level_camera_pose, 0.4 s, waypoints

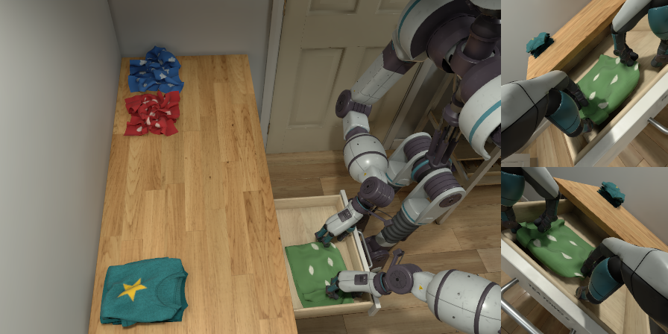R 367 1279 676, 0 100 0, -94 0 -34, 34, tips 21 31 153, 30 85 155, 5 85 154. L 380 1278 483, -1 100 -1, 99 1 -17, 35, tips 22 -30 153, 30 -85 155, 6 -86 155. Base. Camera 2019, 4 79 61, 100 -5 0
R592820419500600500406500466034t500500500i500500500m500500500 L595820371499600499599501483035t500500500i500500500m500500500 B500500500

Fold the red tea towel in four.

R587790419m500500501 L591790371499600499599501483034t500501500i500499500m500500499 B500499500
